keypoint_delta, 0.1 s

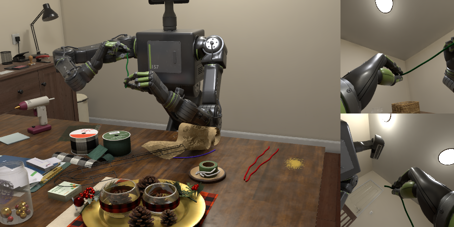R -178 234 1593, 100 0 5, -2 -94 33, 0, tips 15 37 126, 23 51 126, 8 51 127, -10 41 60, -21 40 54. L -151 302 1365, -100 -2 5, 0 96 28, 0, tips 15 -37 126, 24 -51 126, 7 -51 127, -10 -41 60, -21 -41 54. Camera 580, -1 29 96, 100 3 0

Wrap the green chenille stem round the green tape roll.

R499503500501501498501494504t501512497i499498499m499494497r500500500l500500500 L499499501501498500501498498t500490497i498505499m499506497r500500500l501501501
